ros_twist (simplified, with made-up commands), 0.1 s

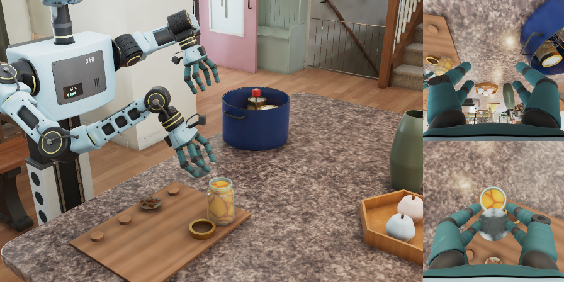R 634 9 177, 51 22 -83, 39 -92 0, 40, tips 18 -28 131, 19 29 131, -19 31 131, -19 -30 131. L 399 295 288, 42 7 -91, -14 99 1, 73, tips 19 45 131, 19 -45 131, -19 -45 131, -19 44 131. Base. Camera 1426 -877 808, -59 69 -42, 76 64 -2

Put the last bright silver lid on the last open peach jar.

right_twist: {linear: {x: 0.061, y: 0.029, z: 0.001}, angular: {x: -0.07, y: 0.07, z: 0.00}}
right_gripper: {position: 0.040}
right_thumb: {thumb_x: 0.000, thumb_y: 0.000, thumb_z: 0.000}
right_index: {index_x: 0.000, index_y: 0.000, index_z: 0.000}
right_middle: {middle_x: 0.000, middle_y: -0.010, middle_z: -0.005}
right_ring: {ring_x: 0.000, ring_y: 0.010, ring_z: -0.010}
left_twist: {linear: {x: 0.000, y: 0.000, z: 0.000}, angular: {x: 0.00, y: 0.00, z: 0.00}}
left_gripper: {position: 0.073}
left_thumb: {thumb_x: 0.000, thumb_y: 0.000, thumb_z: 0.000}
left_index: {index_x: 0.000, index_y: 0.000, index_z: 0.000}
left_middle: {middle_x: 0.000, middle_y: 0.000, middle_z: 0.000}
left_ring: {ring_x: 0.000, ring_y: 0.000, ring_z: 0.000}
cmd_vel: {linear: {x: 0.000, y: 0.000}, angular: {z: 0.00}}
